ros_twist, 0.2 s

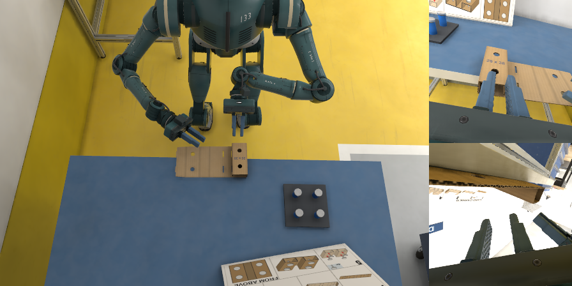R 504 -99 56, 57 82 -2, -73 50 -47, 28. L 477 41 70, 95 -2 -30, -3 -100 -2, 16. Base. Camera 956 -18 1162, -37 -2 -93, -2 100 -2

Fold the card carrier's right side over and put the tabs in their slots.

right_twist: {linear: {x: -0.023, y: -0.046, z: -0.006}, angular: {x: 1.34, y: 0.81, z: -0.47}}
right_gripper: {position: 0.028}
left_twist: {linear: {x: 0.065, y: 0.018, z: 0.058}, angular: {x: 0.02, y: 0.48, z: -0.03}}
left_gripper: {position: 0.016}
cmd_vel: {linear: {x: 0.000, y: 0.000}, angular: {z: 0.00}}
